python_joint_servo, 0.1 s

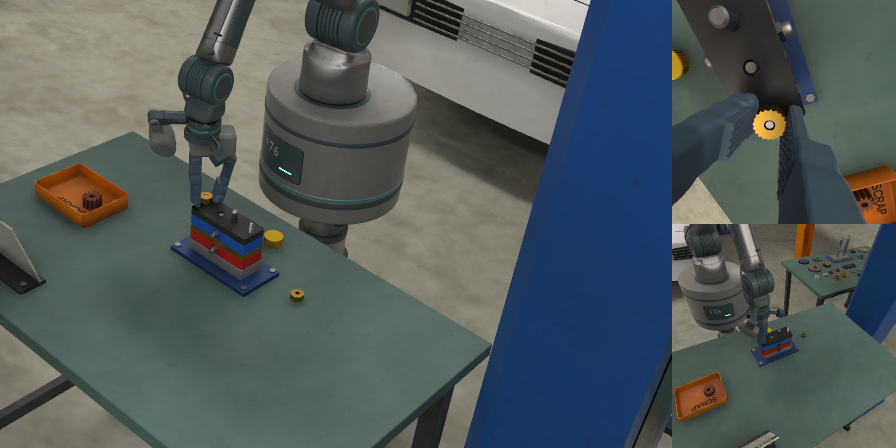R joints -20 32 117 0 30 135, 478 160 122, 0 0 -100, 90 -43 0, 23. Torso joints 244. Base. Camera 1369 1477 1170, -57 -60 -56, -77 62 12
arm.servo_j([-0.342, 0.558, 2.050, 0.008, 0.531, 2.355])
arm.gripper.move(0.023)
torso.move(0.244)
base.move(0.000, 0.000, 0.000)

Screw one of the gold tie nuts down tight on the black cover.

arm.servo_j([-0.335, 0.557, 2.057, 0.007, 0.533, 2.802])
arm.gripper.move(0.000)
